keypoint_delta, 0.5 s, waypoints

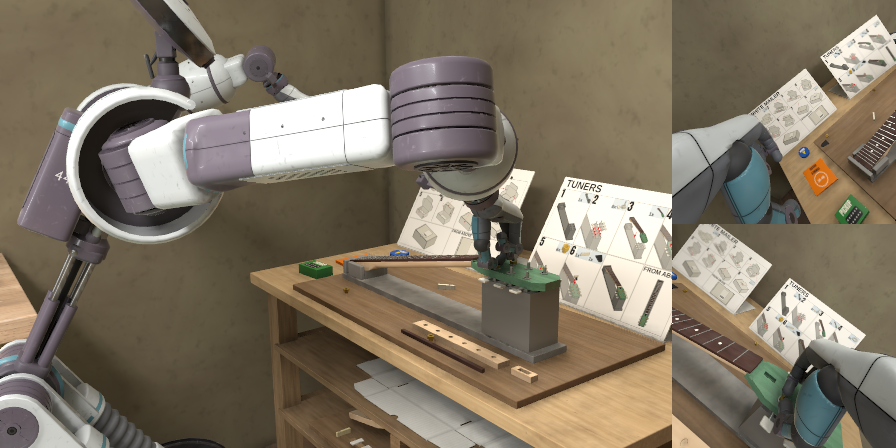R 300 398 1289, 5 100 4, 77 -6 64, 0, tips 25 44 133, 27 72 135, 9 55 81. L -82 215 1881, 1 100 0, -94 0 -35, 42, tips 22 -16 147, 21 -101 148, 9 -55 93. Base. Camera 566, -1 23 97, 100 4 0

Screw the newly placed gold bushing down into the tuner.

R494501507501499500509499467t500507497i501493497m500500498 L500500500t499499500i500500500m500500499 B500500500
